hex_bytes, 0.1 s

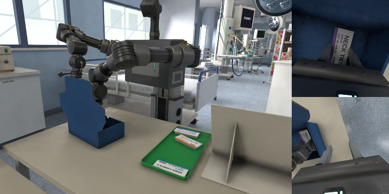R -408 313 1076, -12 98 -13, -76 0 65, 52. L -278 438 931, -18 96 -22, -77 0 63, 51. Base. Camera 459, 1 27 96, 100 -2 0

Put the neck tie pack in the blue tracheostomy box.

8008008008008008008657FD8048028008008006FC800800800
